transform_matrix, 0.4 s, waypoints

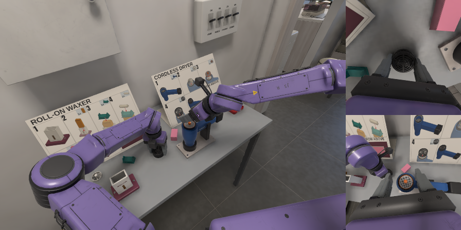R 515 116 218, 56 45 -70, 63 -78 0, 62. L 513 268 18, 0 0 -100, -37 -93 0, 58. Base. Camera 58 213 640, 74 -5 -67, -15 -99 -8
right matrix: 0.541 0.631 0.555 0.515 0.444 -0.775 0.449 0.116 0.714 0.003 -0.700 0.218; gripper: 0.062
left matrix: 0.930 -0.368 -0.003 0.513 -0.368 -0.930 0.003 0.268 -0.004 -0.002 -1.000 0.018; gripper: 0.058
base: 0.000 0.000 0.000

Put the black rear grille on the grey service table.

right matrix: 0.542 0.631 0.555 0.516 0.444 -0.775 0.449 0.114 0.714 0.003 -0.700 0.204; gripper: 0.026
left matrix: 0.930 -0.367 -0.003 0.513 -0.367 -0.930 0.003 0.268 -0.004 -0.001 -1.000 0.018; gripper: 0.048
